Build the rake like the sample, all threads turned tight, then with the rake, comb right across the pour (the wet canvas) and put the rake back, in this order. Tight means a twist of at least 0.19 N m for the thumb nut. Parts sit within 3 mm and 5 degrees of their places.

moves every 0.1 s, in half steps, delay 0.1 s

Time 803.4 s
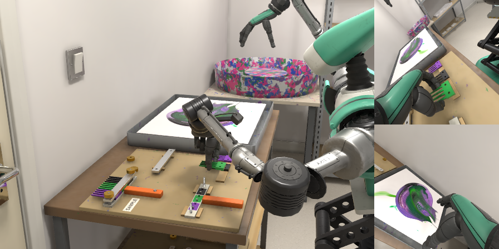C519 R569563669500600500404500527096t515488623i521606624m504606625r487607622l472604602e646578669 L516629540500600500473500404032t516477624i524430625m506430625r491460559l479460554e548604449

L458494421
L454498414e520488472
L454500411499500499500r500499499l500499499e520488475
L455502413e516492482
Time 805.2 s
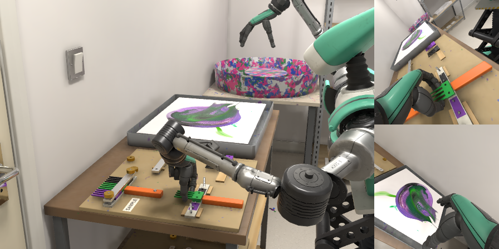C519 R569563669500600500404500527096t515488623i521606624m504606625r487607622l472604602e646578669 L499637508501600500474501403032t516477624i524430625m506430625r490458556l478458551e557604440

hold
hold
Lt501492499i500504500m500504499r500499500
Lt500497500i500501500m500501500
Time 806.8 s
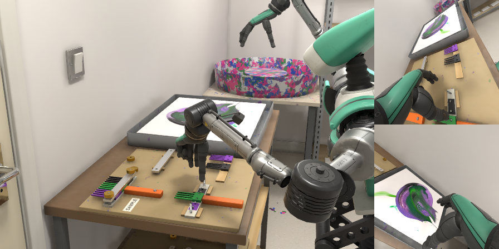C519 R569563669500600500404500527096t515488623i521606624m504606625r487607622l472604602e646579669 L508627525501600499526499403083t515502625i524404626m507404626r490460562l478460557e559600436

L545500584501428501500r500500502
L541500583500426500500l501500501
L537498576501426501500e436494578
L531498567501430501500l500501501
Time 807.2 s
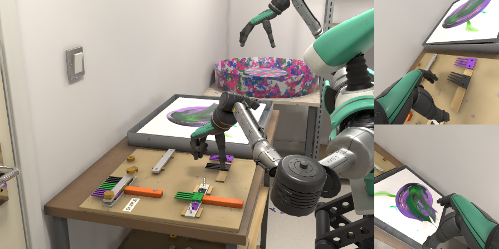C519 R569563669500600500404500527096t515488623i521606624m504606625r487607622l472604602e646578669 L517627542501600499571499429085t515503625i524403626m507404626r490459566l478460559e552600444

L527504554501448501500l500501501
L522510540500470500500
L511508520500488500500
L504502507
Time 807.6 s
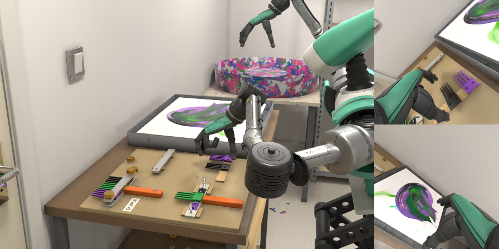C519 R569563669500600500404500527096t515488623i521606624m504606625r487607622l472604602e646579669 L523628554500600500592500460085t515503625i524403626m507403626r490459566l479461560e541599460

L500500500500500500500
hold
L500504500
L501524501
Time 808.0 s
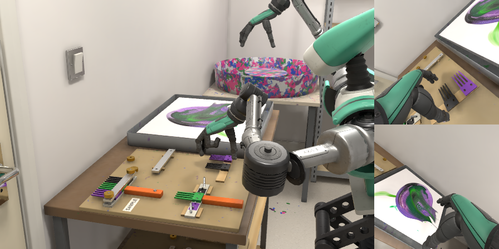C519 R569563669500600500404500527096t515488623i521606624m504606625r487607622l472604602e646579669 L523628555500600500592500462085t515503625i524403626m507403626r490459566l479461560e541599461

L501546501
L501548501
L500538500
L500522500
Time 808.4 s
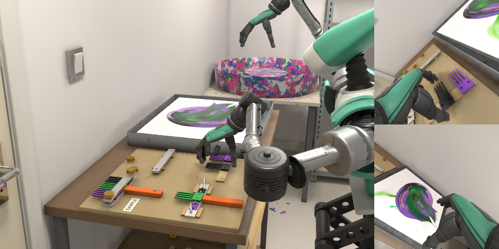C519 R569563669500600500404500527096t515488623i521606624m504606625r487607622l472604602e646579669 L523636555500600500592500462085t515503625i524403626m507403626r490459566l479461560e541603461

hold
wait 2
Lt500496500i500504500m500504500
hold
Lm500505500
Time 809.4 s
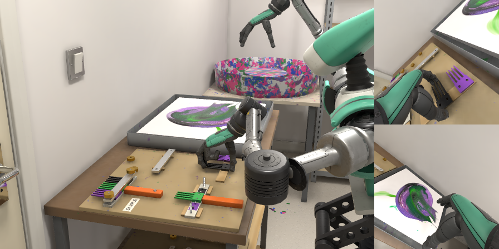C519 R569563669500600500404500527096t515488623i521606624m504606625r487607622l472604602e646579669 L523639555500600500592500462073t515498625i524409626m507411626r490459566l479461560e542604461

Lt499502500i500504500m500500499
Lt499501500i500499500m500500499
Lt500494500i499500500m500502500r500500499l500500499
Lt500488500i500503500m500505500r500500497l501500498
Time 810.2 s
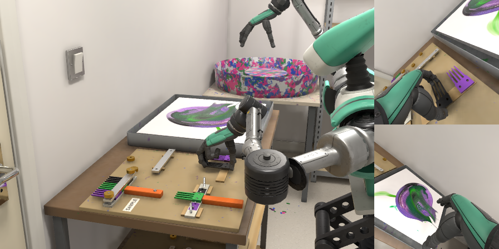C519 R569563669500600500404500527096t515488623i521606624m504606625r487607622l472604602e646579669 L523637555500600500592500462068t515495625i525411626m506414625r490460563l479461557e542604461

L496448490r500500497l500500498
L485460470m500507499r500499497l500500498
L469476441
L458490418r500499497l500499498
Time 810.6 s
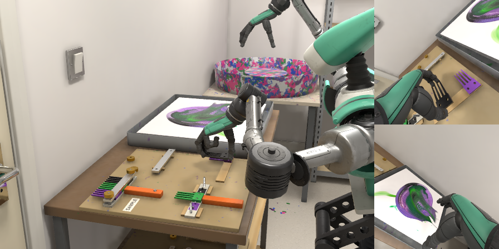C519 R569563669500600500404500527096t515488623i521606624m504606625r487607622l472604602e646578669 L521628551500600500592500462068t515496625i525412625m506414625r490459559l479461554e542599459

L452496404
L451498400
L451500400i498507500m501507499r500499499l500499499
L454504409
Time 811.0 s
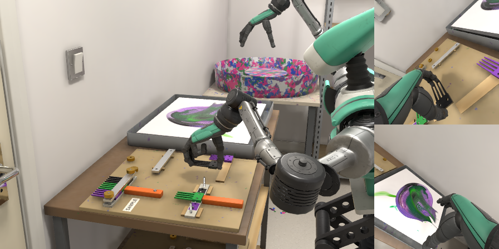C519 R569563669500600500404500527096t515488623i521606624m504606625r487607622l472604602e646578669 L511627531500600500592500462068t515496625i525412625m505414625r490459557l479460552e553599443

L461510421
L471524444
L486542471r499499499l500499499
L496542490
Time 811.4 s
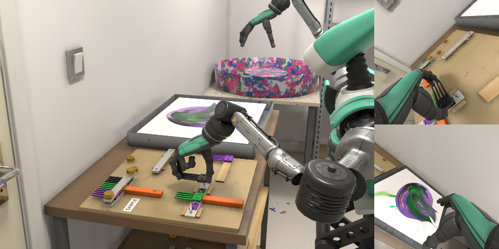C519 R569563669500600500404500527096t515488623i521606624m504606625r487607622l472604602e646578669 L503631517500600500592500462068t515496625i524412625m506414625r490458556l478459551e564598433

L500522500
hold
L501498501
hold
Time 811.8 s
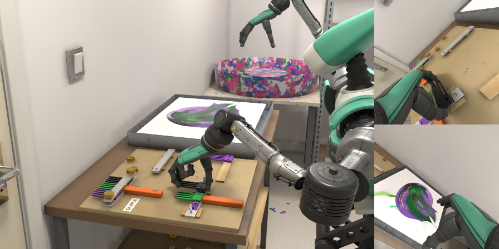C519 R569563669500600500404500527096t515488623i521606624m504606625r487607622l472604602e646578669 L503635516500600500592500462068t515496625i524412625m506414625r490457556l478458551e565599432

L500504500501498499500
L497510500503496497500
L496514501503496497500
L499514501
L500510500e500494500
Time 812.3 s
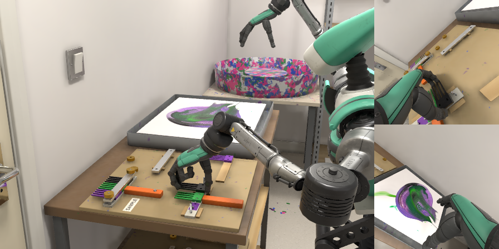C519 R569563669500600500404500527096t515488623i521606624m504606625r487607622l472604602e646578669 L503637517501600501593499463068t515496625i524412625m506414625r490457556l478458551e565599432

hold
hold
hold
Lt500490500i498505500m501505500
Lt500497500i499502500m500502500
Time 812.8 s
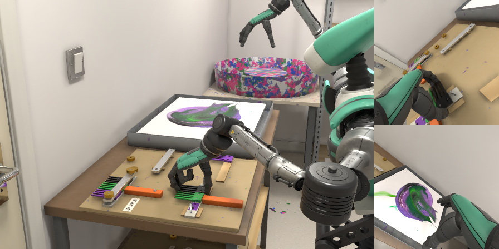C519 R569563669500600500404500527096t515488623i521606624m504606625r487607622l472604602e646578669 L503638517501600501593499464068t515496625i524412625m506414625r490457556l478458551e565599432

Lt500501500i500499500m500499500
L500494500t500501500i500499500m500499500
L501470501t500501500i500498500m500498500
L503446506t500502500i500498500m500497500
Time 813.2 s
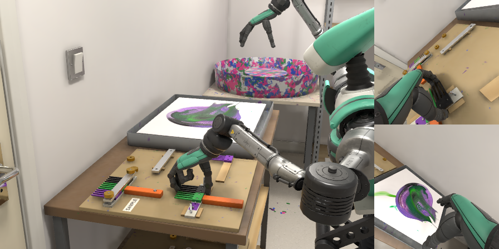C519 R569563669500600500404500527096t515488623i521606624m504606625r487607622l472604602e646578669 L503638517501600501593499464071t515498624i524410625m506413625r490457556l478458551e565598432

L511444523500498500500t500505500i500494500m500492500r500501501l500501501
L522456549500496500500t500506500i500494500m500491500r500501502
L534478579499492499500t501503500m501494500r500502506l500501504
L542492598499490501500r500501504l501502505
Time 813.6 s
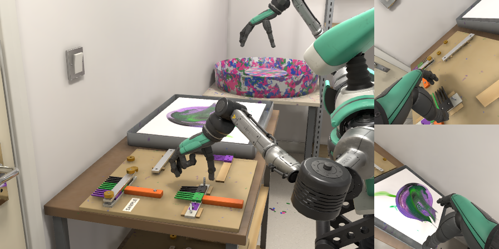C519 R569563669500600500404500527096t515488623i521606624m504606625r487607622l472604602e646578669 L505628522501600502594499465082t514503624i524405625m506406625r490458557l478459551e561597435

L546498606499488501500l501501506e426502585
L546498606499488501500r501502503l501500503e429498596
L546500606499490501500r501502503l500500503e436498603
L547500607500490500500r500501503e444498612
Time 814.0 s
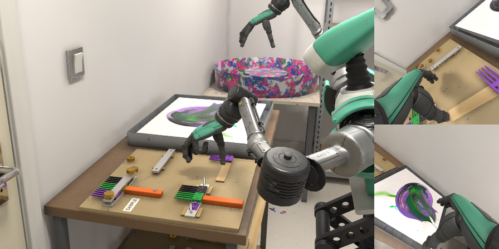C519 R569563669500600500404500527096t515488623i521606624m504606625r487607622l472604602e646578669 L514627543501600501596499473085t515503624i524403625m506404625r490460561l478461557e546598452

L547498607500490500500l500500501e454494619
L546502603499490501500r500499502l501500501e465494622
L536506587499490501500e478488601
L528510564500492500500e489476572
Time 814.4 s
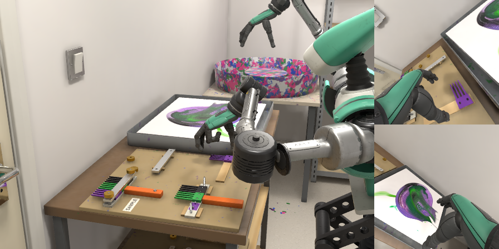C519 R569563669500600500404500527096t515488623i521606624m504606625r487607622l472604602e646578669 L524627565500600500598500480085t515503624i524403625m506404625r490461564l478461559e536597477

L516508534e495478535
hold
hold
hold
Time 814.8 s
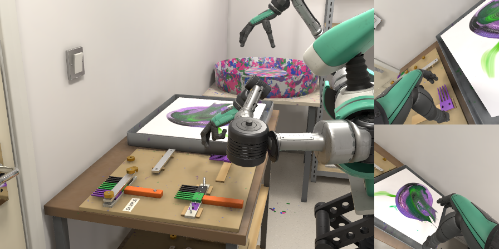C519 R569563669500600500404500527096t515488623i521606624m504606625r487607622l472604602e646579669 L528629574501600500599499484085t515503624i524403625m506404625r491460565l479461560e535594487

hold
hold
L501524501501502501500
L500546503
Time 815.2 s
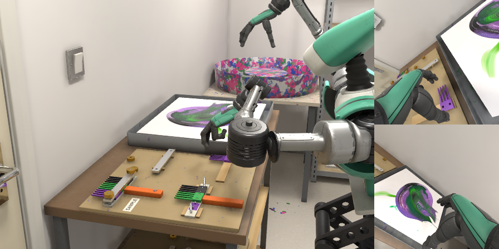C519 R569563669500600500404500527096t515488623i521606624m504606625r487607622l472604602e646579669 L528629574500600500599500484085t515503624i524403625m506404625r491460565l479461560e535594486

L501550501
L500538500
L501520501
L500506500
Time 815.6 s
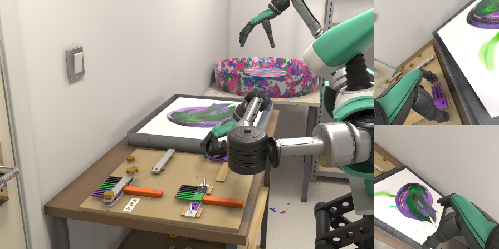C519 R569563669500600500404500527096t515488623i521606624m504606625r487607622l472604602e646579669 L528638574500600500599500483085t515503624i524403625m506404625r491460566l479461560e535598486

hold
hold
Lt500495500i500505500m500505500
hold
Lt500495500i500505500m500505500
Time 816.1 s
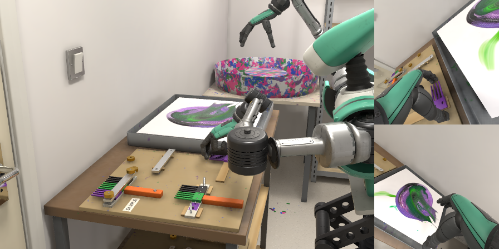C519 R569563669500600500404500527096t515488623i521606624m504606625r487607622l472604602e646579669 L528639574500600500599500483079t516500624i524406625m506406625r491460566l479461560e535599486

Lt499495500i500505500m500505500
Lt499495500i500505500m500505500
Lt499500500i500505500m499500500
Lt500501500i500505500
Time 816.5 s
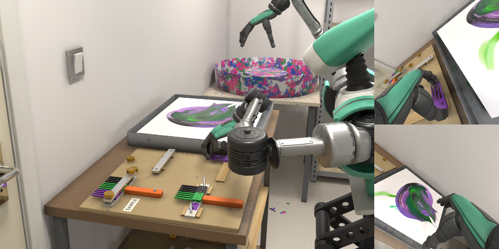C519 R569563669500600500404500527096t515488623i521606624m504606625r487607622l472604602e646579669 L528638574500600500599500483071t515497624i524413625m506410625r491460566l479461560e535599486

Li500505500
Lt500495500i500501500m501502500
Lt501488500i499502500m501505500r500499498l500500498
Lt501483500i499504500m500507499r500500497
Lt501486500i499506500l501500497
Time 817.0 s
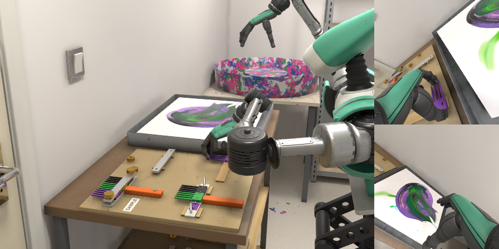C519 R569563669500600500404500527096t515488623i521606624m504606625r487607622l472604602e646579669 L528638574500600500599500483070t515497624i524414625m506410625r491460565l479461559e535599486

L501488499t500486500i499508500m500508499r499500497
L501466499r499500497l501499498
L499450496r500500497l500500498
L496446490e502472493
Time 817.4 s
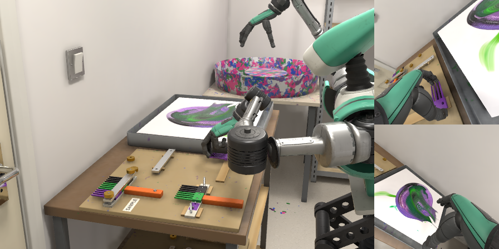C519 R569563669500600500404500527096t515488623i521606624m504606625r487607622l472604602e646579669 L528636574500600501599500483068t515495624i524414625m505411625r490460561l479460556e535598486

L488460467r500499497l500500498e503476469
L477476439
L468492414r500499498l500499498
L461496402
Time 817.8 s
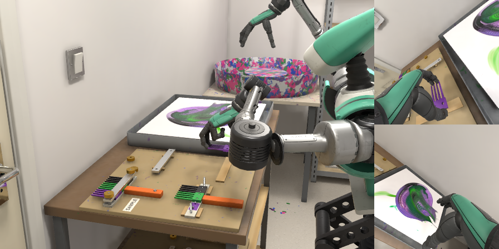C519 R569563669500600500404500527096t515488623i521606624m504606625r487607622l472604602e646579669 L526627567500600500599500483068t515495624i524414625m505411625r490459558l479460554e535594479

L460500394r500499498l500499498
L461500393e549502392
L460498394e557496398
L460498394m501507500r499498499l500499499
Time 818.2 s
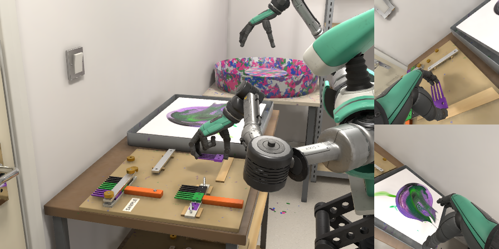C519 R569563669500600500404500527096t515488623i521606624m504606625r487607622l472604602e646579669 L517627546500600501599500483068t515495624i524414625m505411625r490458556l478459551e543595457

L460500394
L458500393
L458500393
L460498394
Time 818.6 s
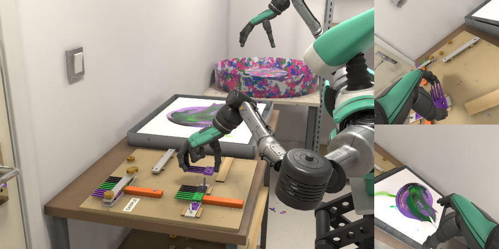C519 R569563669500600500404500527096t515488623i521606624m504606625r487607622l472604602e646579669 L508627524500600500598500483068t515495624i524415625m506411625r490457555l478458551e557595438

L464502402
L468508414
L477522439
L488540467
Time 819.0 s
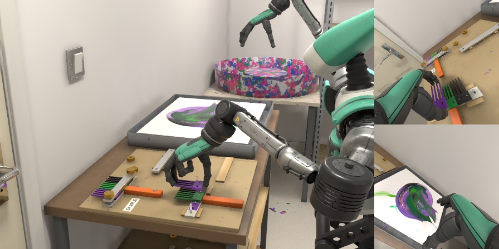C519 R569563669500600500404500527096t515488623i521606624m504606625r487607622l472604602e646578669 L500628503500600500598501483068t515495624i524415625m506411625r490457555l478458551e571594428

L495542489
L499522499
hold
hold
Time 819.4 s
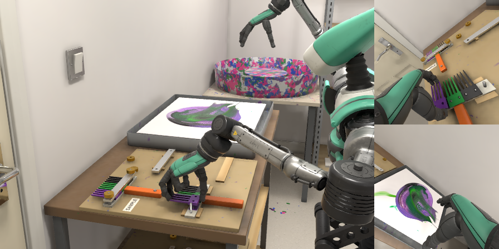C519 R569563669500600500404500527096t515488623i521606624m504606625r487607622l472604602e646579669 L498635499500600500598500483068t515495624i524415625m506411625r490457555l478458551e574595426

hold
hold
L499508499500498500500
L499516499497496500500
L499518499
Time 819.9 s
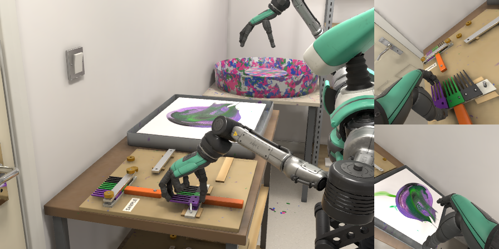C519 R569563669500600500404500527096t515488623i521606624m504606625r487607622l472604602e646578669 L498636499499600500599501484068t515495624i524415625m506411625r490457555l478458551e574595426

L500516500
hold
hold
hold
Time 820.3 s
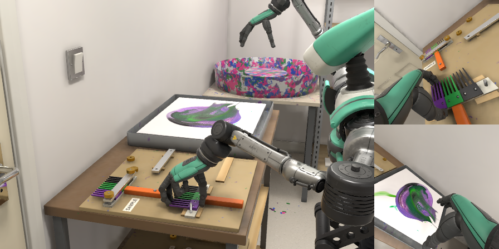C519 R569563669500600500404500527096t515488623i521606624m504606625r487607622l472604602e646578669 L498638499499600499599500485068t515495624i524415625m506411625r490457555l478458551e574596426

Lt501493500i499504500m500504500
Lt500499500i500500501m500501500
Lt500501500i500499500m500499500
L500496500t500501500i500498500m500498500
L500474500t500502500i500498499m500498500
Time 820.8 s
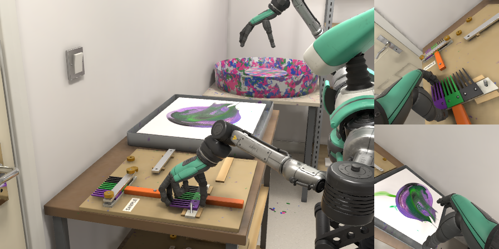C519 R569563669500600500404500527096t515488623i521606624m504606625r487607622l472604602e646578669 L498638499499600499599500485071t515497624i524413626m506409625r490457555l478458551e574596426

L500450503t500502500i500497500m500497500
L497444517t500506500i500491500m500493500r500502504l501501503
L492454538500502500500m500495500l500501503e461494523
L486474566500504500500r500502507l501502506e443500536
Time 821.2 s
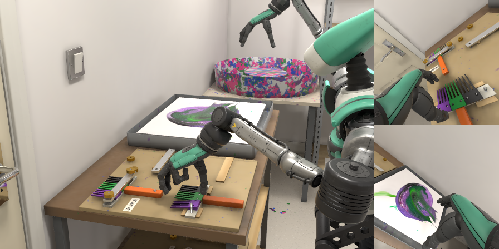C519 R569563669500600500404500527096t515488623i521606624m504606625r487607622l472604602e646578669 L497629501499600499599501484082t514502624i524406626m506404626r490458557l478459552e572595427

L481490590500504500500r500500504l500501503e427502551
L481502604500504500500r500500504l500500503
L479498606500504500500l500500502
L481498604500506500500r500500502
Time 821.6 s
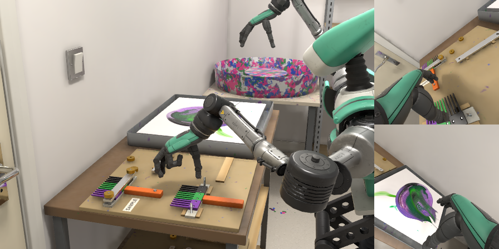C519 R569563669500600500404500527096t515488623i521606624m504606625r487607622l472604602e646579669 L494627520500600499598500481086t515504624i524403626m506403625r490459563l478460557e557595438

L481498601r500500502
L481500601501504501500l501500501
L479500603501504501500r500501501e453496584
L481500604501506501500r500501501e459492590
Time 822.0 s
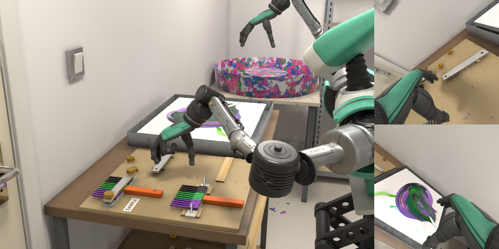C519 R569563669500600500404500527096t515488623i521606624m504606625r487607622l472604602e646579669 L490627542500600499598500478086t515504624i524403626m506403625r490459565l478460558e544596455

L479498603501506501500l500501501e466494591
L479500603e473496593
L480500600501504501500e478494593
L484502585501504501500
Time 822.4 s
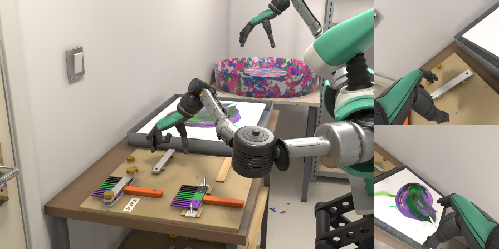C519 R569563669500600500404500527096t515488623i521606624m504606625r487607622l472604602e646578669 L486627564501600500597499475086t515504624i524403626m506403625r490460566l478461559e536595475

L489506563
L494502534
hold
L499498499
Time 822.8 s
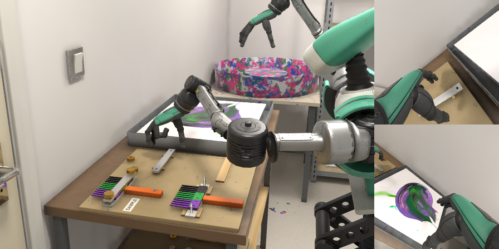C519 R569563669500600500404500527096t515488623i521606624m504606625r487607622l472604602e646578669 L484628575501600500596499473086t515504624i524403626m506403625r490460566l478461559e535595488

hold
L500502500t500496500i500502500m501502500
L500508500t500491500i500508500m501508500
L499514499t500487500i500511500m500512500
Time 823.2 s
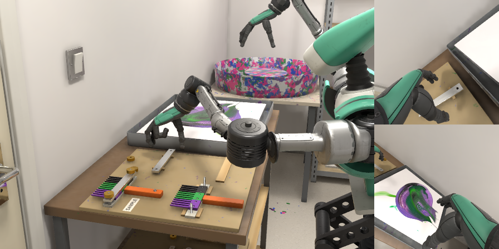C519 R569563669500600500404500527096t515488623i521606624m504606625r487607622l472604602e646578669 L484628575500600500596500473082t515502624i524405626m506404625r490460566l478461559e535595488

L499518499500502500500t500487500i500511500m500512500
L499520499t500488500i500511500m500512500
L499520499t500489500i500511500m500512500
L499520499t500499500i500503500m500504500
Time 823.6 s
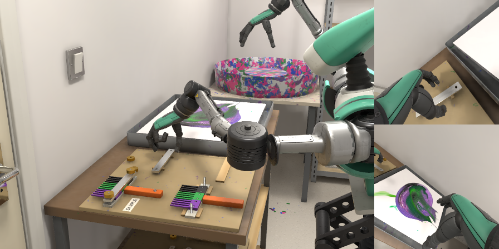C519 R569563669500600500404500527096t515488623i521606624m504606625r487607622l472604602e646578669 L483632575500600500596500473052t515486624i524419626m506419626r490460566l478461559e535596487

L501518499t501496499i499502499m500502499r500500499l501500499
L501518499t500501500i500503500m500503500r501500500l501500500
L500520500t500497500i500505500m500505500r500500501
L500520500t500497500i500504500r500500501
